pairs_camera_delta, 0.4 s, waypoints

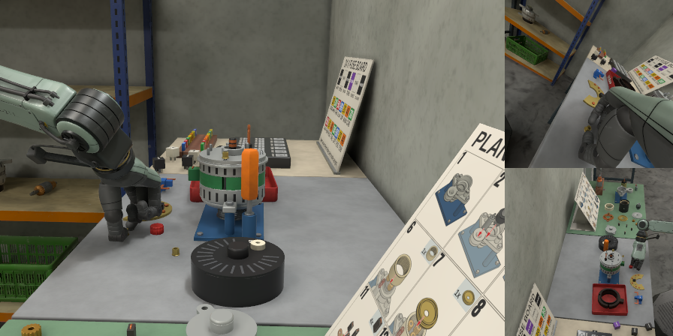R -217 118 837, -1 95 30, 19 -29 94, 7, tips 22 38 129, 24 75 131, 8 52 89, -13 48 79. Base. Camera 323, 2 -97 -25

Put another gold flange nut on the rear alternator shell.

position x=+0 y=+1 z=+0 rotation rx=+0.0 ry=+0.0 rz=-0.1 grip=-7 thumb thumb_x=+1 thumb_y=+5 thumb_z=+0 index index_x=+1 index_y=-5 index_z=+0 middle middle_x=+0 middle_y=+0 middle_z=+0 ring ring_x=+0 ring_y=+0 ring_z=+0 | base forward=+0 left=+0 turn_left=+0.0
